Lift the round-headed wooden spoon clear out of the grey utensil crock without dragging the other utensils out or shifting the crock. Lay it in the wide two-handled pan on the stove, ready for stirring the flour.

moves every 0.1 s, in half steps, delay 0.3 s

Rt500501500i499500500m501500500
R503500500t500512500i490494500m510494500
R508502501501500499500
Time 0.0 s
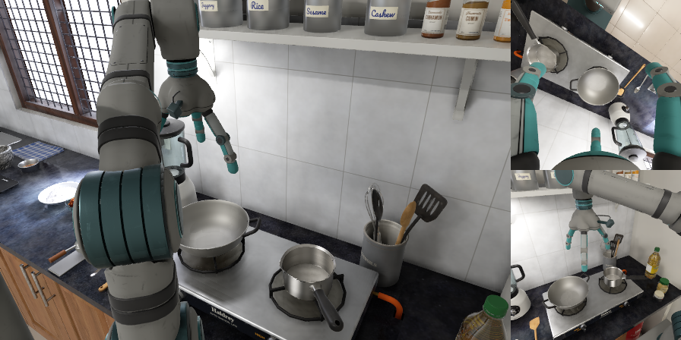C529 R465590429500600500415500552185t500394679i591553679m409553679e467558329

R518504503t500510499i491495499m509495499
R525504504503498497500t500507499i491495499m509495499
R535506506503498495500t500506500i490494500m510494500
R542506505505498493500t500506500i490494500m510494500
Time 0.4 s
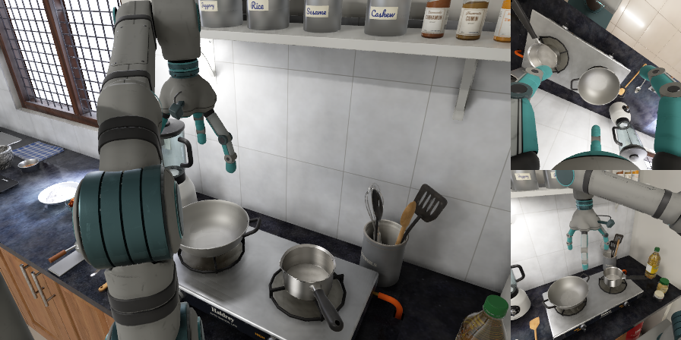C529 R467591429501600501415500552167t500407679i581547679m419547679e467558329

R549508507505498493500t500506500i489494500m511494500
R559508509506498492500t500507500i490494500m510494500
R565510510506498492500t500508500i490494500m510494500
R565510510506498492500t500509500i490494500m510494500
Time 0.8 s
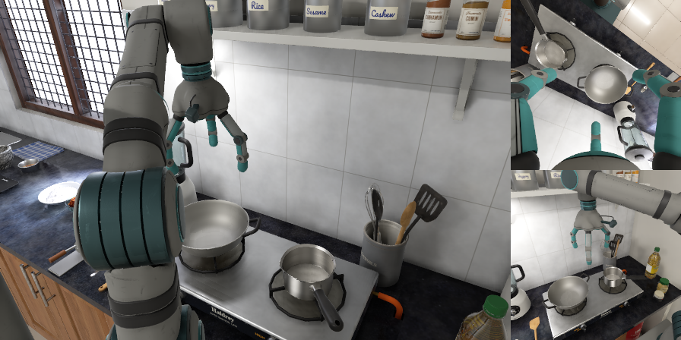C529 R476592431504600504414502551142t500415679i568540679m432539679e468558327

R566512508505498490500t500509500i490494500m510494500
R568512507505496488500t500509500i490494500m510494500
R566510508506496489500t500509500i490494500m510494500
R566510508505498490500t500509500i490494500m510494500
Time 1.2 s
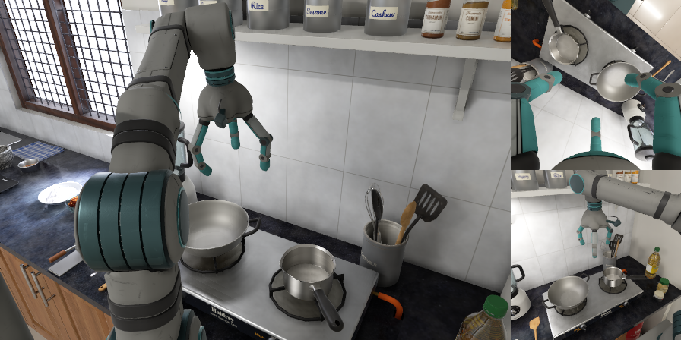C529 R491595433510599508413505549116t500426679i556532679m444532679e469558327

R568510507504498489500t500512500i490494500m510494500
R566512505505498488500t500512500i489494500m511494500
R566512505506496489500t500512500i489494500m511494500
R566512505506496489500t500512500i491495500m509495500
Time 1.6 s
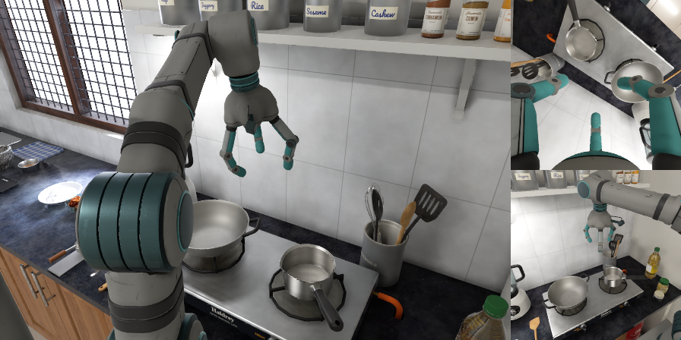C529 R506597435517598511412510547090t500438679i544525679m456525679e470558327

R566512505504496489500t500512500i495497500m505497500
R566510505504496489500t500512500
R566512505505498488500t500503499i494497498m506497498
R566514503505498488500t500512496i481489492m519489492
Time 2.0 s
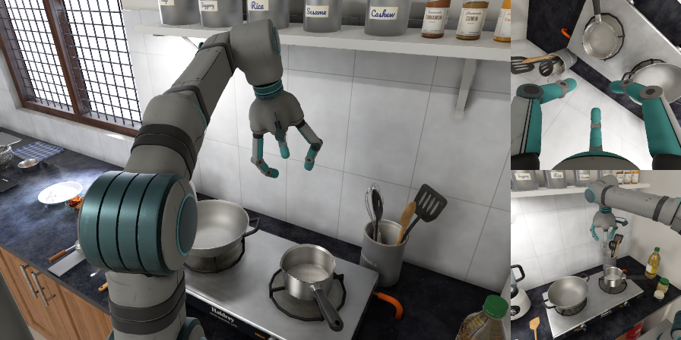C529 R522600436524596516412515545062t500454679i533519679m467519679e471558326

R565514501504496489500t500505499i495497498m505497498
R565512501505496490500t500514496i488493494m512493494
R567512500505496488500t500498502i511506504m489506504
R568514498505496488500
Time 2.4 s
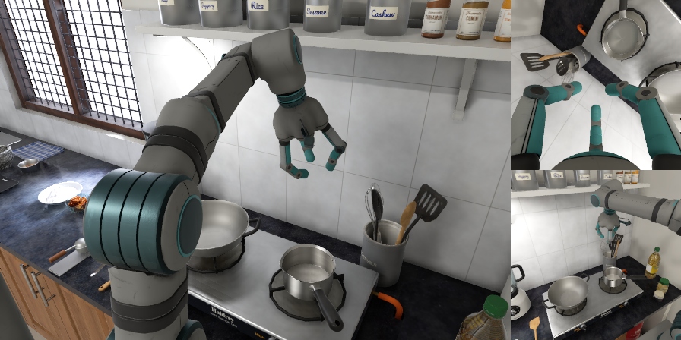C529 R537603437531593519412521543035t500466676i521512674m479512674e472559327

R565514498504496489500t500493503
R567514497502496487500i505503502m495503502
R565514495502496487500
R564516494504494489500
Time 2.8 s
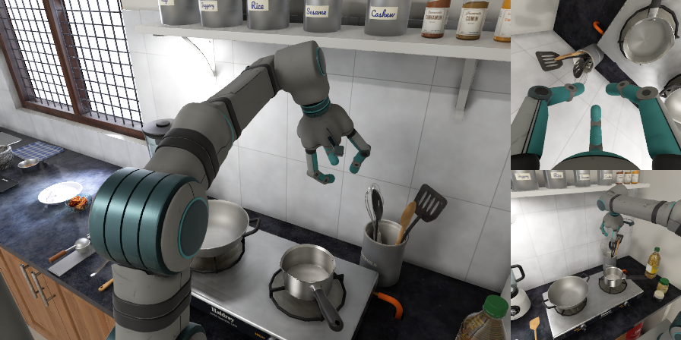C529 R552606437538590523413526541051t500464678i530517678m470517678e473559328

R566518493502494487500
R566518490502494487500
R564518488502494487500
R563518487501494486500
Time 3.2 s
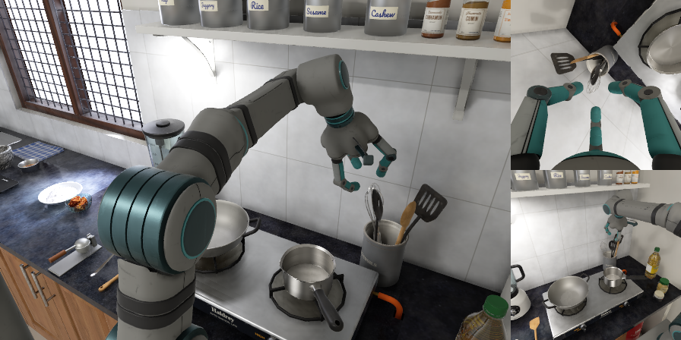C529 R567609436544586526413533538054t500463679i532518679m468518679e475559329

R559524485501494486500
R555528483501494489500
R548526487499494490500
R539528492498496491500
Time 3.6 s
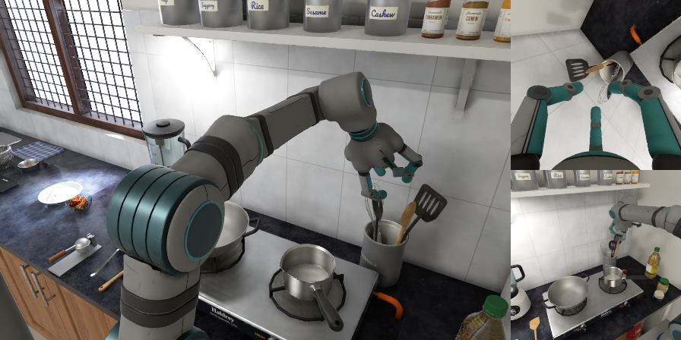C529 R581614433551581529415541533054t500463679i532518679m468518679e477560330

R528528499
R518526505500498497500
R511520506
R507514505
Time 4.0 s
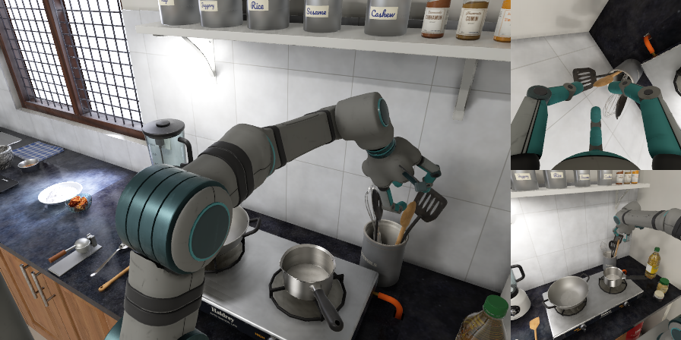C529 R590620432554579530416546530054t500463679i532518679m468518679e479561331

R503508503
hold
hold
R501500501
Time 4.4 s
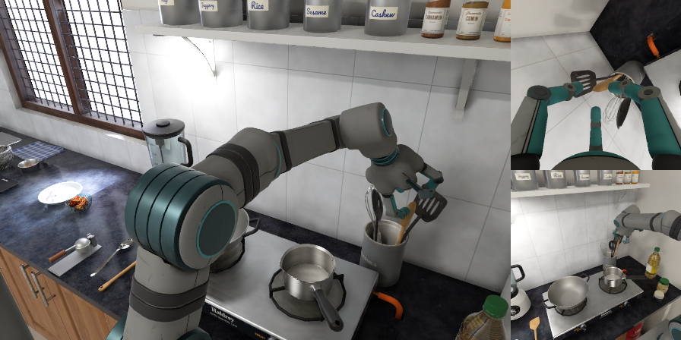C529 R592624433554578531416546530054t500463679i532518679m468518679e480561333

R505508506
R509520510
R515534516501502501500
R517542519
R516544518
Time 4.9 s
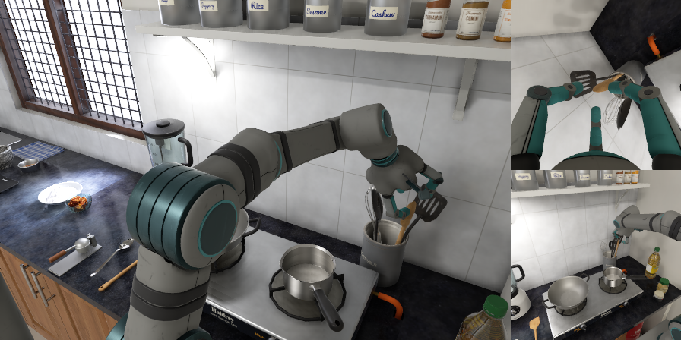C529 R593625434554578531416546530054t500463679i532518679m468518679e481562334

R515540514t500506500i495497500m505497500
R512532511t500512500i490494500m510494500
R507524507t500512500i490494500m511494500
R504510504t500512500i489494500m511494500
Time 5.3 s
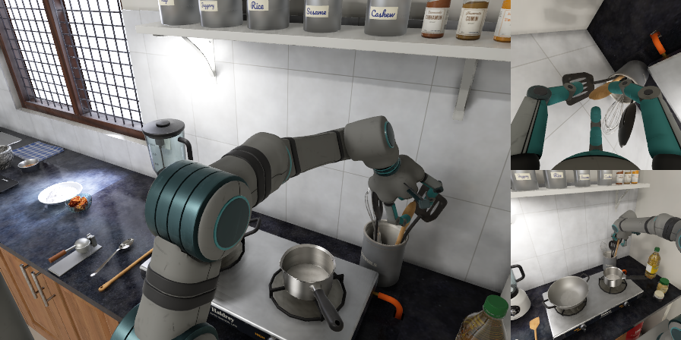C529 R596634438554579531416545531054t500463679i532518679m468518679e485564339

R501502501t500511500i489494500m511494500
Rt500505498i493496497m506496497
Rt500504500i496498499m504498499
Rt500504500i496498500m504498500
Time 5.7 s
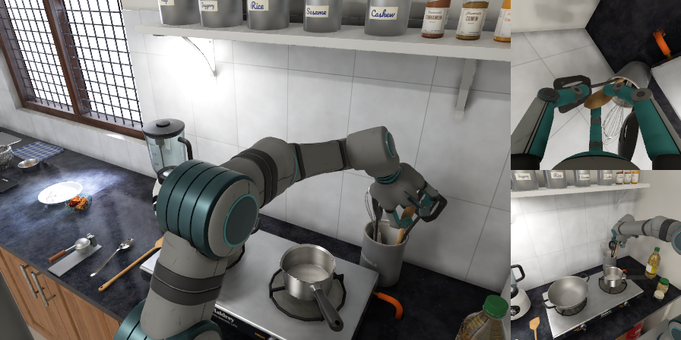C529 R598639439554578531416545531025t500478679i520511679m480511679e486565341

Rt500503501i498499501m502499501
Rt500504500i497498500m503498500
Rt500504500i496497500m501500500
Rt500503500i499500500
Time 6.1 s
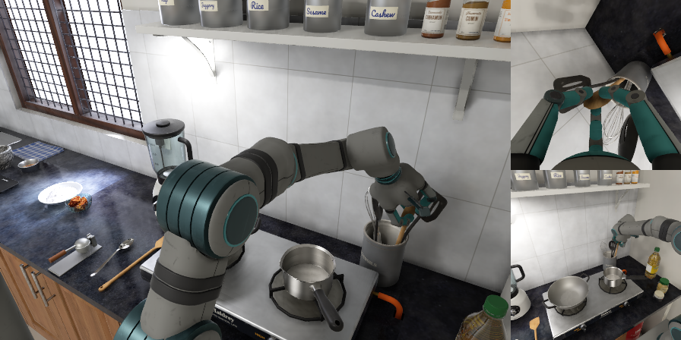C529 R598639439554578531416546531012t500485679i514508679m486508679e486565341

Rt500505497i492496495m509495495
Rt500511493i485492489m518489488
Rt500515490i479489485m524486483
Ri482493488
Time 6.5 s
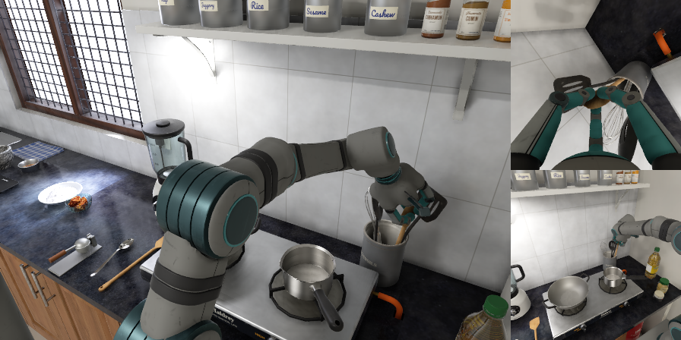C529 R598638439554578531416546531008t500488679i512506679m487508679e486565341

Ri482492488m521486484
Rt500513492i482492487
hold
R500498500
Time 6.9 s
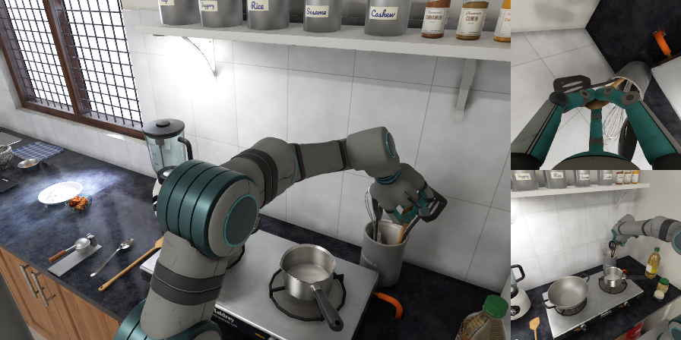C529 R598639439554578531416545531002t500490677i508503676m489508678e486565341

R499490499497500500500
R496478498497500497500
R490464498499498496500
R487454498499498496500
R482438497499498493500
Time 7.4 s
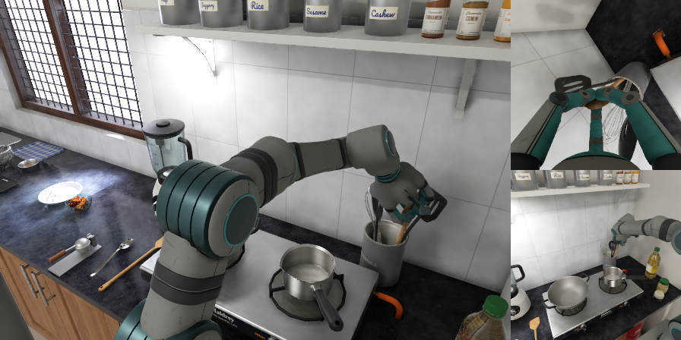C529 R597636439555578530417547530002t500490677i508502676m489507678e486564340

R476430497499498493500
R469422498499498490500
R465420499498498489500
R462420499497498487500
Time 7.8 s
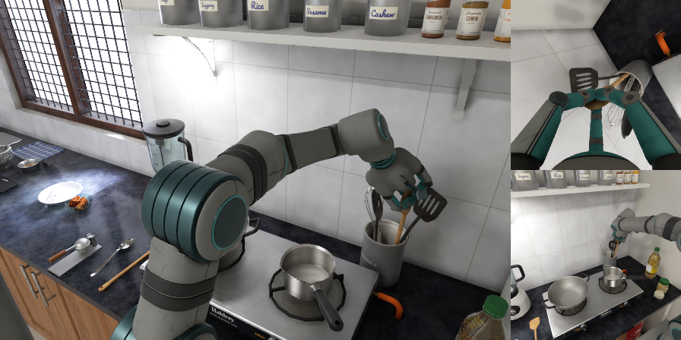C529 R593623438558576530419551529002t500490677i508502676m489507678e482562336

R459422496495496486500
R458426486494496481500
R458430476493496480500
R461448471488498484500
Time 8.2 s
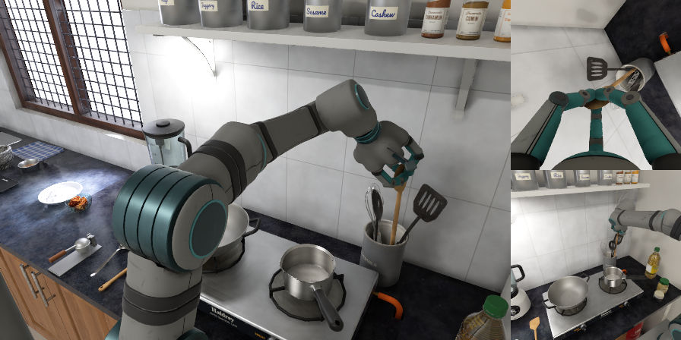C529 R585606438565570530424559525002t500490677i508502676m489507678e476560329

R465466467485500486500
R473484473488502492500t500512492m522486483
R480490483493502495500
R491496492
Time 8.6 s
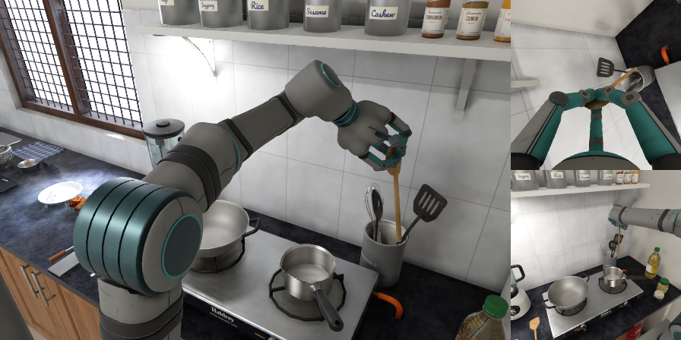C529 R577594431573563526432571518002t500490677i508502676m489507678e471559320

hold
R500500500499500501500
hold
hold
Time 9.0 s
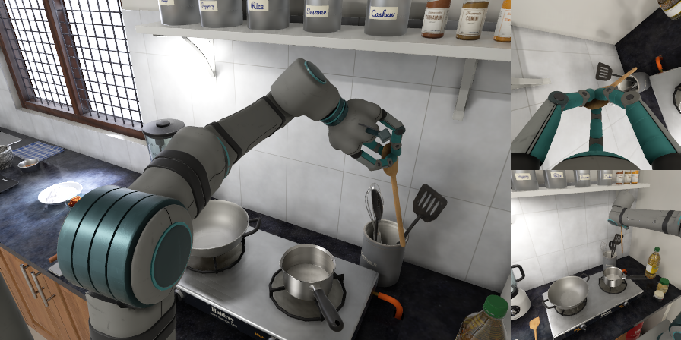C529 R574592429575562523434573517002t500490677i508502675m489507678e470559318

R492492494
R482486486498500504500
R467476481498500507500
R449470478499500511500
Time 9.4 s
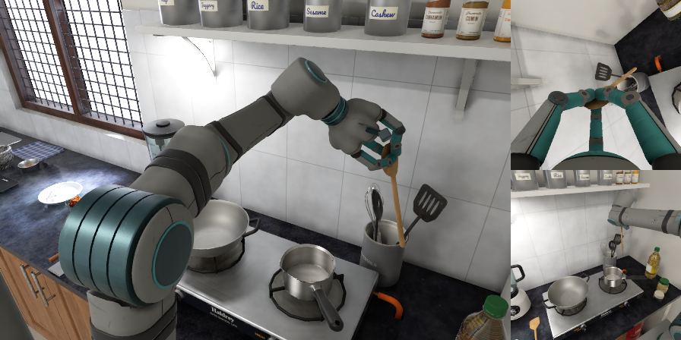C529 R573592428574563523433573516002t500490677i508502675m489507678e470559318

R429466483503498516500
R413466489506496522500
R404472500510494526500
R399480507511494528500
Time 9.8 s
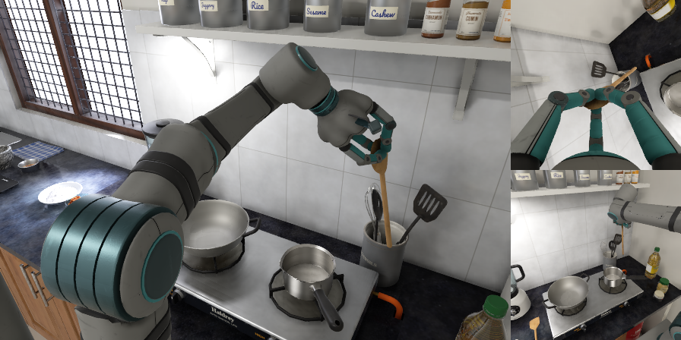C529 R562586424569568524428567516002t500490677i508502675m489507678e468559312

R399486512510492529500
R398490515509490532500
R398494518509490532500
R398496518509490532500
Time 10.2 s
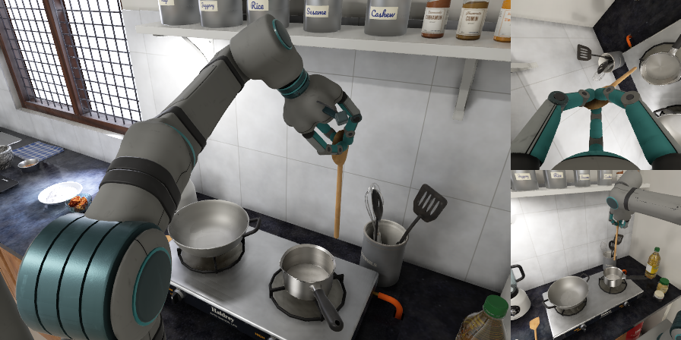C529 R540582426553578532416551517002t500490677i508502675m489507678e467559306

R400500519508490530500
R400502519507490529500
R398510521504490529500
R399514522502490530500
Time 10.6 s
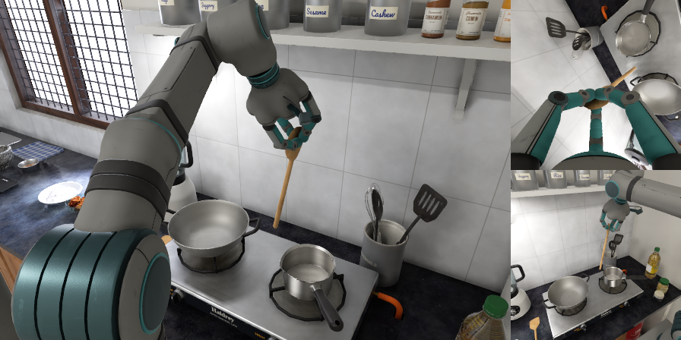C529 R517581430533585541406530513002t500490677i508502675m489507678e468559303

R402522525501490528500
R405530528498490525500
R410540531496492522500
R416550535494494521500
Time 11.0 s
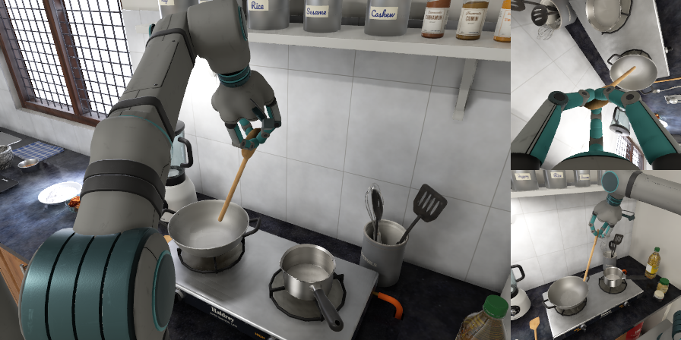C529 R494584435512589545401510507002t500490677i508502675m489507678e470559304

R426564537493496517500
R435574539491498511500
R448584541491498505500
R459586539493498501500
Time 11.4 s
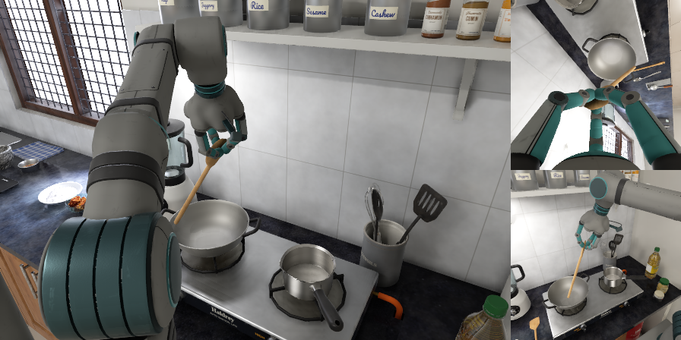C529 R475595442498591542400496503002t500490677i508501675m489507678e470559309

R474582534494498500500
R487574530
R496564525500498500500t499512493i482493488m522486483
R499554523
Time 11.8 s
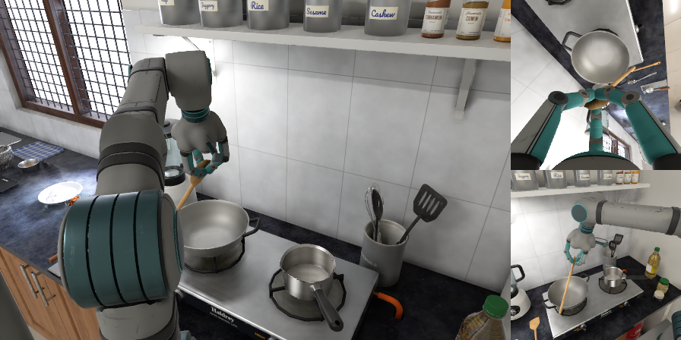C529 R466614450496593535400495502002t500490677i508501675m489507678e469559318

R500550521
R502548520
R502546520
R502546520
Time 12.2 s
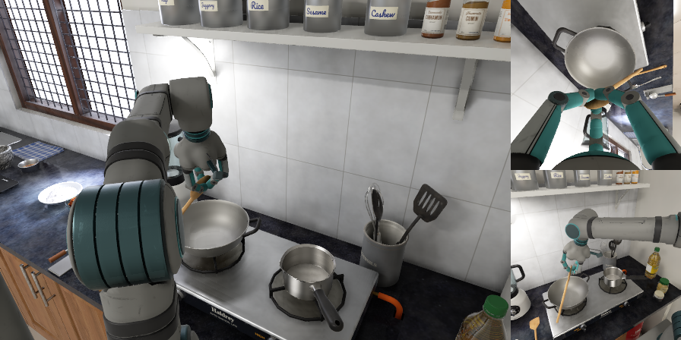C529 R465627455496594535400495501002t500489677i508501675m489507678e468559324

R502548520
R502548520
R502548520
R503548519
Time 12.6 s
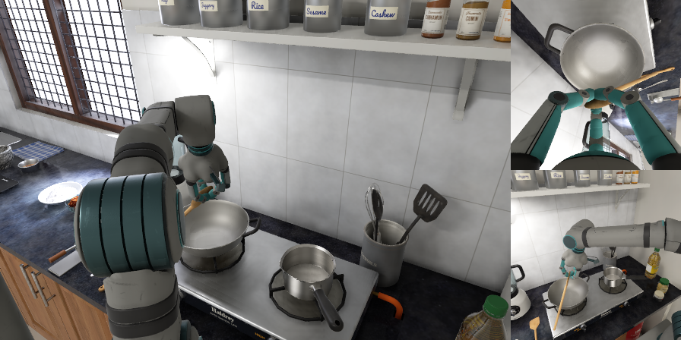C529 R465637460496594535400495501002t500489677i508501675m489507678e468560329

R502548520
R502546520
R500548518t499513493m521485484
R500546518
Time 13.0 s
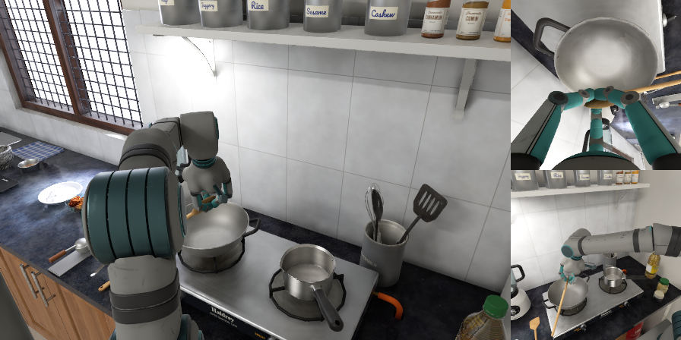C529 R466648464496594535400495501002t500489677i508501675m490507678e467562335

R500548521
R502548520
R502546520t500515491i482495488m521484484
R502542520501500499500
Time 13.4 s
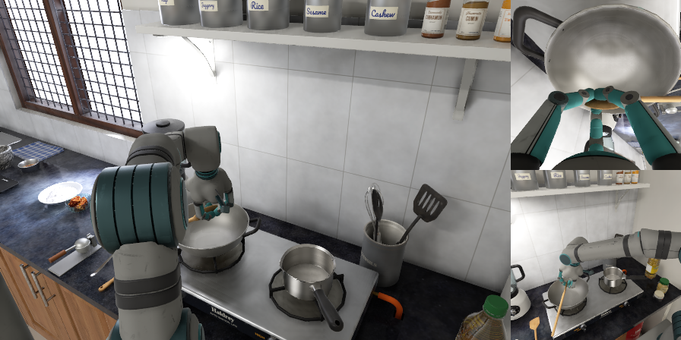C529 R466658469496594535400495501002t500489678i508500675m489507678e466564341

R500538516
R501530513
R501522510i481495487
R500516506m520484483
